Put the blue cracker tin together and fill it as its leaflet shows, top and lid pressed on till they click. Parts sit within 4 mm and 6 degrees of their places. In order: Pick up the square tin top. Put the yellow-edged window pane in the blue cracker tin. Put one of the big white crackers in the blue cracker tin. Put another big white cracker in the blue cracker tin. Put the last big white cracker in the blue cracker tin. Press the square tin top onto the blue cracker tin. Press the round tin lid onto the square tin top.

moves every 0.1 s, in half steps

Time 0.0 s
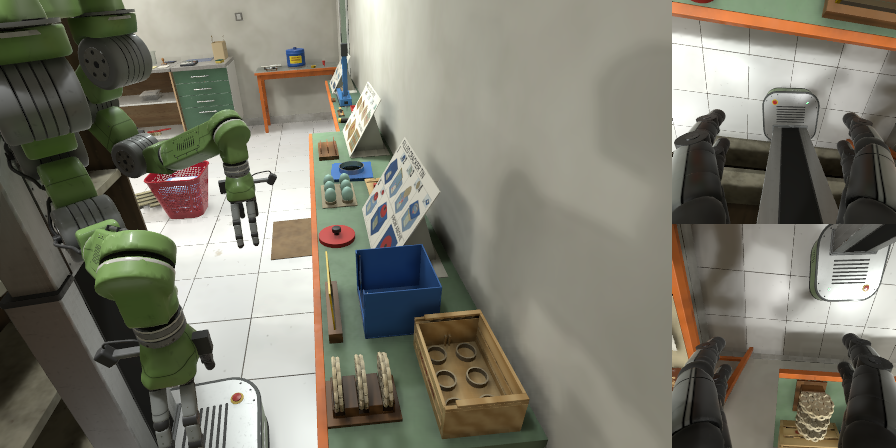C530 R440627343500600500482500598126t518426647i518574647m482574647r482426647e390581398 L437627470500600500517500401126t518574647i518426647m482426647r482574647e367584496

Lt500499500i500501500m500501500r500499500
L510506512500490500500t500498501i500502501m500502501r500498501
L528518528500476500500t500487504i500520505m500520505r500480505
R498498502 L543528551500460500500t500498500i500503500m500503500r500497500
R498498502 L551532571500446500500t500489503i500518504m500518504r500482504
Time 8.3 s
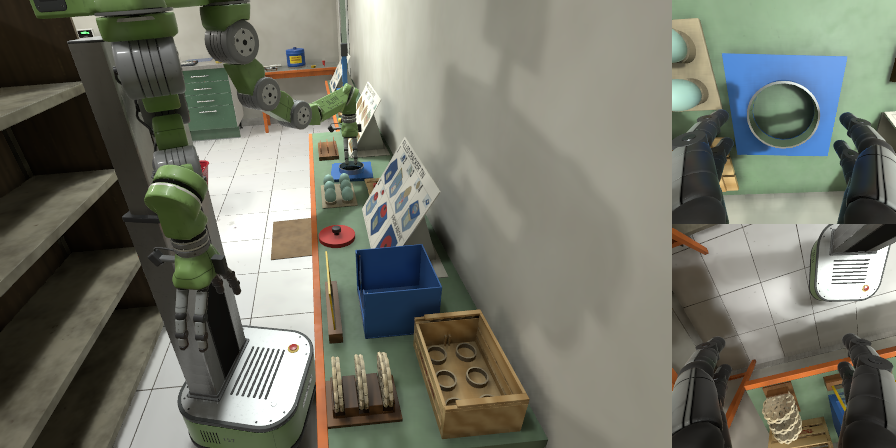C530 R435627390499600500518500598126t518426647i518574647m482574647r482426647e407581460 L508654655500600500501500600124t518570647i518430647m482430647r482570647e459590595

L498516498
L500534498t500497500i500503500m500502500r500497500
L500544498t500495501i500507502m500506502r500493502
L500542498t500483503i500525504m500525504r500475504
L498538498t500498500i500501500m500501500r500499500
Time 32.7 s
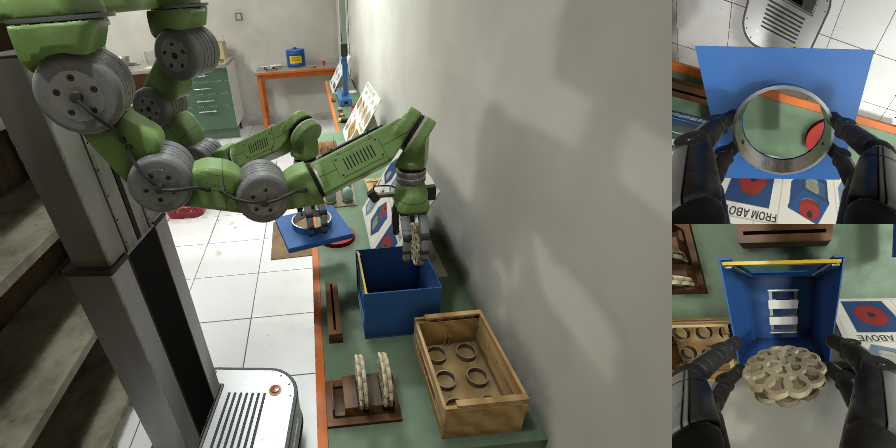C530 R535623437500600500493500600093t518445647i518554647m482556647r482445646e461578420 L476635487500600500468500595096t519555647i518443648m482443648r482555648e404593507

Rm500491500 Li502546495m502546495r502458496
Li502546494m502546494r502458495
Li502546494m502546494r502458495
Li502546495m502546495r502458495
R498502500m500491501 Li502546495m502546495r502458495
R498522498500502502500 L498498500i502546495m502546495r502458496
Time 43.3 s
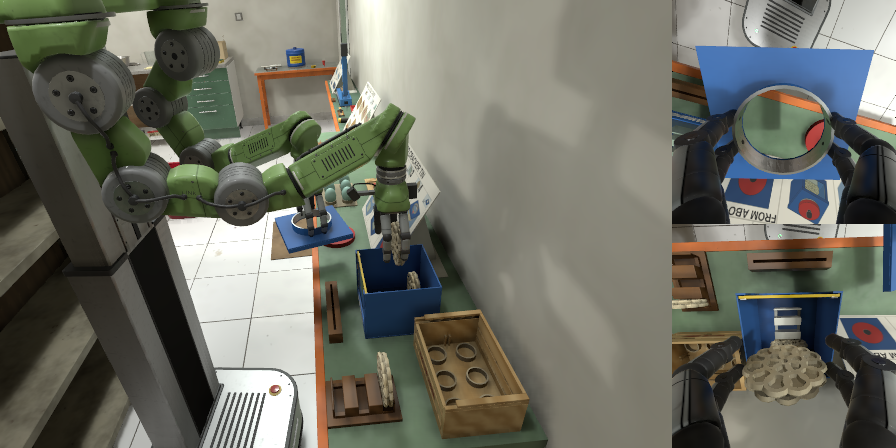C530 R525620435500600499493501600094t518445647i518555647m482556647r482445646e452578417 L476635488500600500468500595096t518555647i518443648m482443648r482555648e404593507

R506514520r500507501 Li503549493m503548493r503456494
R498518504 Li503549493m503548493r503456494
Li503548493m503548493r503456494
R498502496 Li503548493m503548493r503456494
Rm500492500r500508501 Li503548493m503548493r503456494
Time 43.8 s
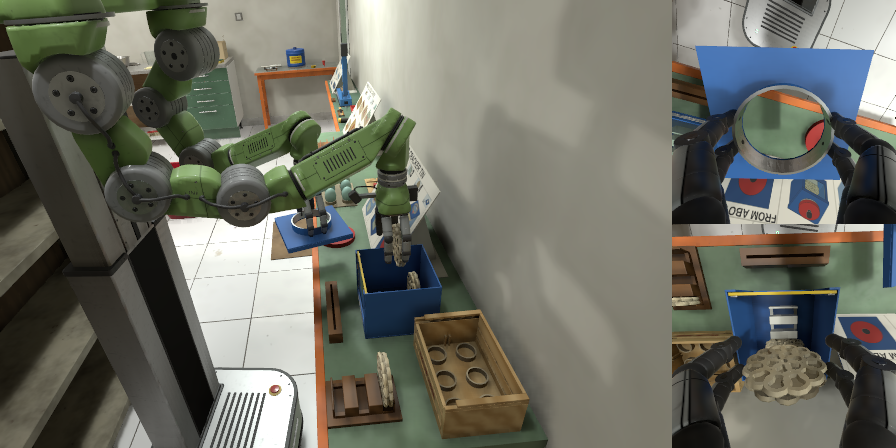C530 R525623436500600500493500600094t518445647i518555647m482556647r482444646e452579418 L476635487500600500468500595096t518555647i518443648m482443648r482555648e404593507

Li503548494m503548494r503456495
Li503548494m503548494r503457494
R496502500 Li503548494m503548494r503457494
R498522498500502502500m500492501 Li503549493m503549493r503456494
R500546496r500509501 Li502549493m503549493r503456494
R500570496 Li502549493m503549493r503456494
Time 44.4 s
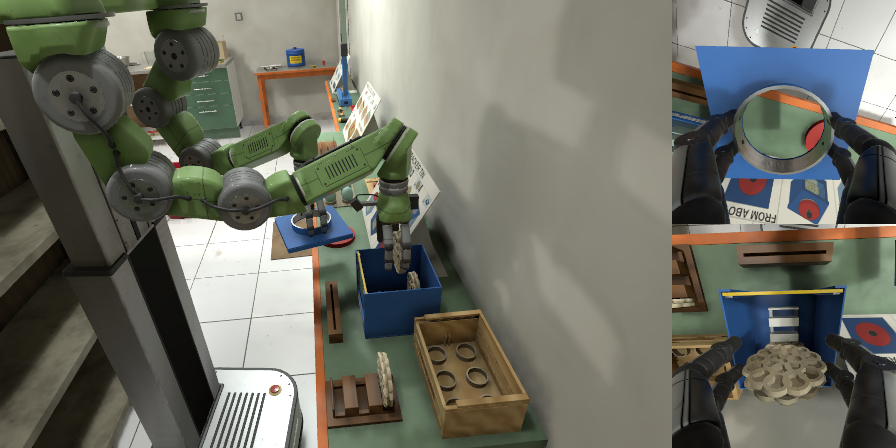C530 R525629436499600500494500600094t518445647i518555647m482556646r482445647e453581418 L476635488500600500468500595096t518555647i518443648m482443648r482555648e404593507

R498582498500500500500 Li502548493m503548493r503456494
R498584500m500491501 Li502548493m502548493r502456494
R498578500r500509501 Li502548494m502548494r502456495
R496564500 Li502548494m502548494r502457495
R498548498 Li502548494m502548494r502457495
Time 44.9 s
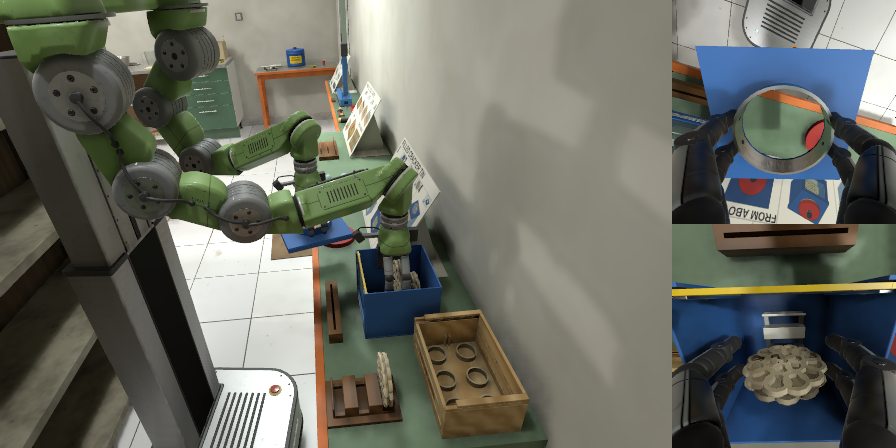C530 R525649436498600500494500600094t518445647i518555647m482556646r482445647e451588418 L476635488500600500468500595096t518555647i518443648m482443648r482555648e404593507

R498540500m500490501 Li502549493m502549493r502456494
R498536500 Li502549493m502549493r502456494
R498534500 Li502549493m502549493r502456494
R498530498t500497500i500504500m500494501r500506501 Li502549493m502549493r502456494
R498518500t500493500i500507500m500499502r500501501 Li502549493m502548493r502456494
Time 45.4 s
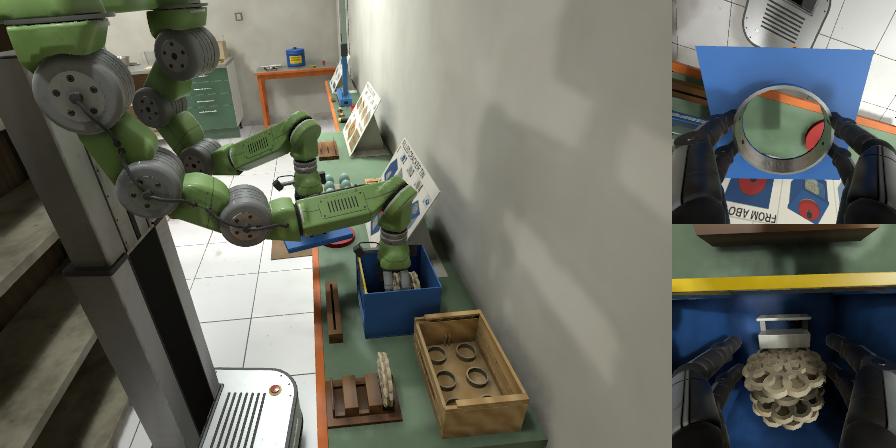C530 R525658436498600500494500600097t518443647i518556647m482556647r482444647e451590418 L476635488500600500468500595096t518555647i518443648m482443648r482555648e404593507

Ri500507500m500500502r500500501 Li502548493m502548493r502456494
Rm500500502r500499501 Li502548493m502548493r502456494
Rm500501501r500498501 Li502548494m502548494r502457495
R498500498m500501500r500496500 Li502548494m502548494r502457495
Rm500503499r500496499 Li502548494m502548494r502457495
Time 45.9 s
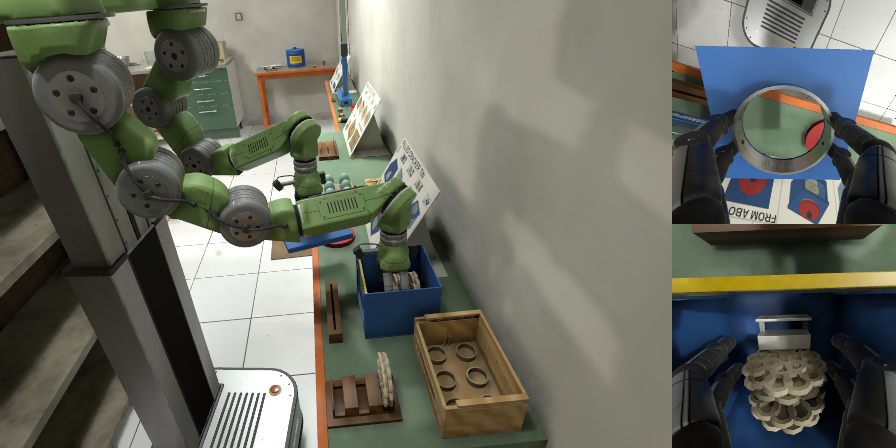C530 R525658436499600500494500600108t518438647i518562647m482558648r482441648e451590418 L476635488500600500468500595096t518555647i518443648m482443648r482555648e404593507

Rm500504499 Li502549493m502549493r502456494
Rm500504499r500498499 Li502549493m502549493r502456494
Rm500502499 Li502549493m502549493r502456494
Rm500501499 Li502549493m502549493r502456494
Li502549493m502548493r502456494
Li502548493m502548493r502456494
R498494500 Li502548494m502548494r502457495
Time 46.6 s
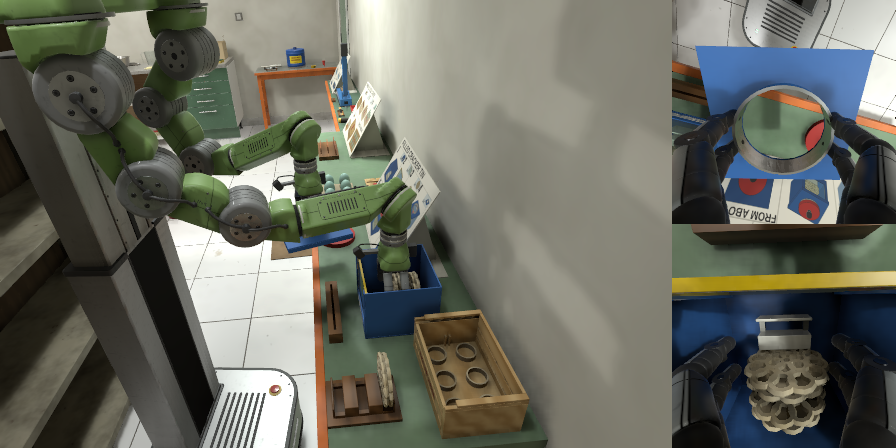C530 R525658436499600500494500600108t518438647i518562647m482562647r482439647e451590417 L476635488500600500468500595096t518555647i518443648m482443648r482555648e404593507

R498472500 Li502548494m502548494r502457495
R498444500 Li502548494m502548494r502457495
R496416500 Li502549493m502549493r502456494
R496402496t500498500i500503500m500503500r500497500 Li502549493m502549493r502456494
R492410478500500502500 Li502549493m502549493r502456494
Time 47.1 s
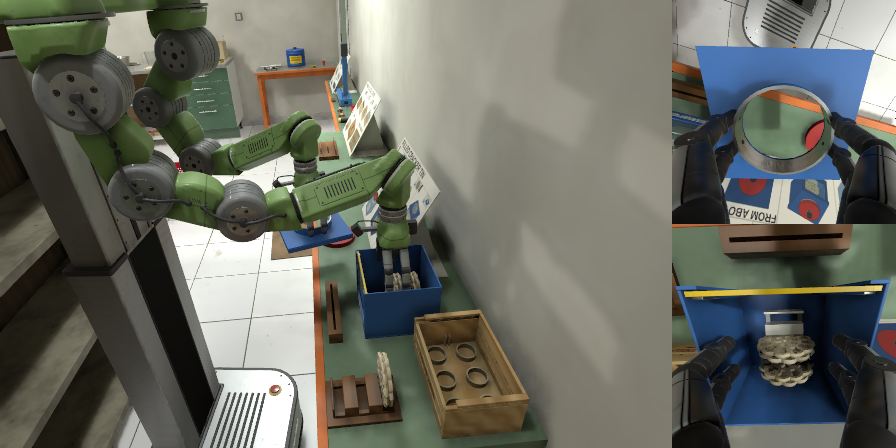C530 R525641436500600500494500600111t518437647i518563647m482563647r482437647e451587417 L476635488500600500468501595096t518555647i518443648m482443648r482555648e404593507

R487430454500500506500 Li502549493m502549493r502456494
R479456424500500508500 Li502549493m502548493r502456494
R476476402500500508500 Li502548493m502548493r502456494
R474488390498500510500e489502460 Li502548493m502548493r502457494
R474490388498500510500e495502462 Li502548494m502548494r502457495
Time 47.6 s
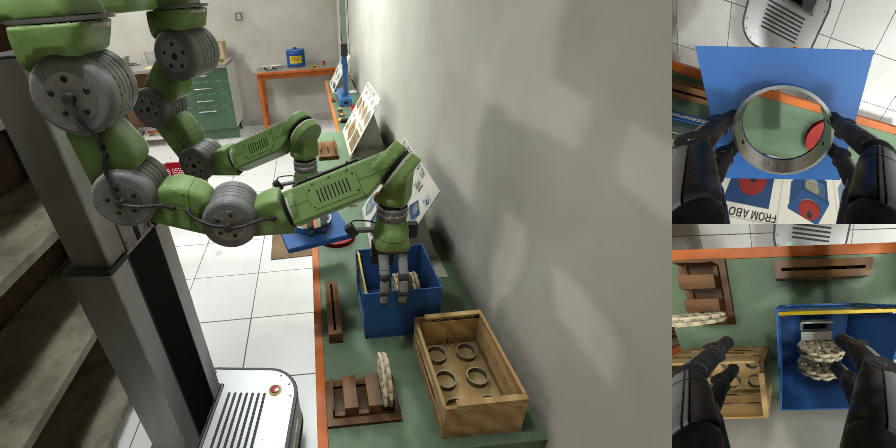C530 R520632414494600500494500600113t518436647i518565647m482565647r482436647e448585410 L476635487500600500468501595096t518555647i518443648m482443648r482555648e404593507

R474492390498500510500 Li502548494m502548494r502457495
R476496392498498510500 Li502548494m502548494r502457495
R478504390498498510500e503488462 Li502549493m502549493r502456494
R480510392498500510500e505482462 Li502549493m502549493r502456494e500500500
R480510396498500508500 Li502549493m502549493r502456494
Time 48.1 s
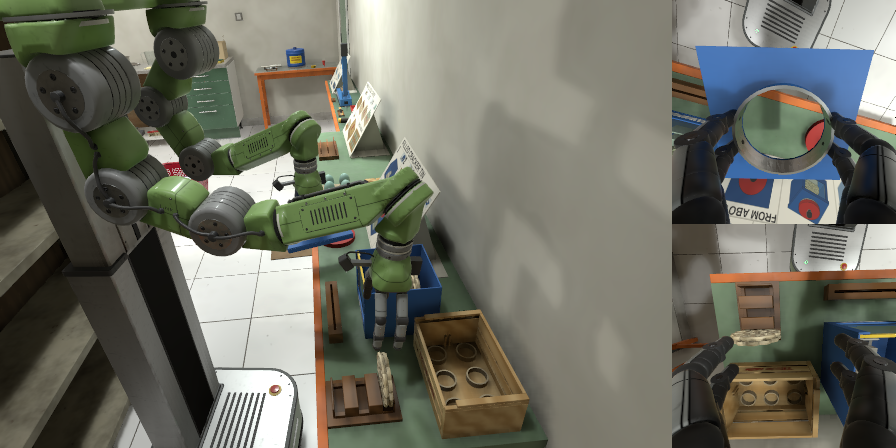C530 R514633386486599500493499600113t518436647i518565647m482565647r482436647e447583400 L476635487500600500468501595096t518555647i518443648m482443648r482555648e404593507

R479512408498500506500 Li502549493m502549493r502456494
R485518438498500504500 Li502549493m502548493r502456494
R491522468 Li502548493m502548493r502456494
R494516490 Li502548494m502548494r502457495
Li502548494m502548494r502457495
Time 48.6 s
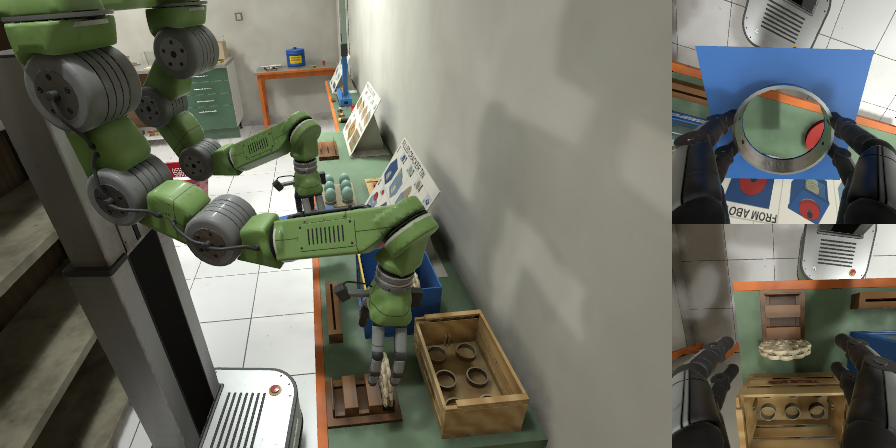C530 R511637375483599499493500600113t518436647i518565647m482565647r482436647e448584395 L476635487500600500468500595096t518555647i518443648m482443648r482555648e404593507

Li502548494m502548494r502457495
Li502549493m502549493r502456494
R498502502 Li502549493m502549493r502456494
R498518502 Li502549493m502549493r502456494
R498536502 Li502549493m502549493r502456494
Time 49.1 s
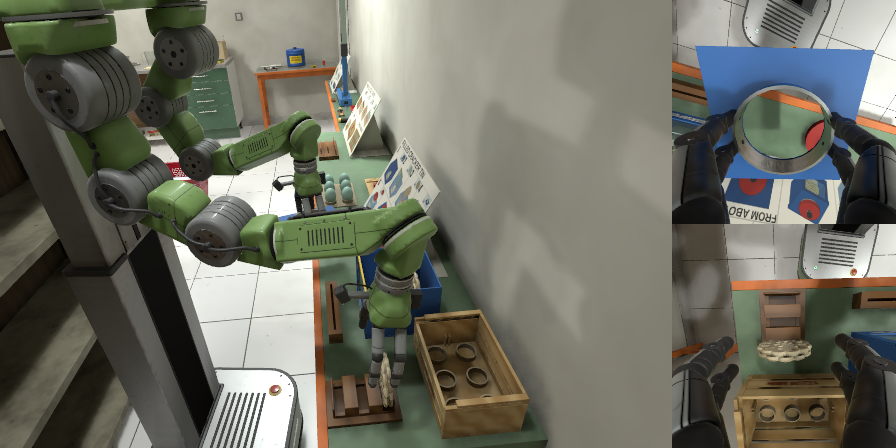C530 R511640375483599499493500600113t518436647i518565647m482565647r482436647e447585395 L476635487500600500468500595096t518555647i518443648m482443648r482555648e404593507

R498552500 Li502549493m502549493r502456494
R498560500t500502500i500497500m500497500r500502500 Li502548493m502548493r502457494
R498556500t500505500i500495501m500495501r500505501 Li502548493m502548493r502457494
R498546500t500502500i500498500m500498500r500501500 Li502548494m502548494r502457495
R496538502t500503500i500496501m500496501r500504501 Li502548494m502548494r502457495
